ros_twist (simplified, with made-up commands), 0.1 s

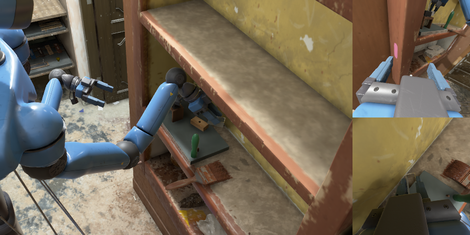R 707 -93 1272, 56 -45 -69, -67 -74 -6, 25. L 417 326 1162, 72 -65 -24, -67 -75 0, 94. Base. Camera 54 -920 2235, 37 63 -68, 88 -47 4

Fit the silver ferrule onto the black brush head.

right_twist: {linear: {x: -0.023, y: 0.048, z: 0.033}, angular: {x: -0.01, y: -0.04, z: 0.66}}
right_gripper: {position: 0.000}
left_twist: {linear: {x: 0.000, y: 0.000, z: 0.000}, angular: {x: 0.00, y: 0.00, z: 0.00}}
left_gripper: {position: 0.094}
cmd_vel: {linear: {x: 0.000, y: 0.000}, angular: {z: 0.00}}
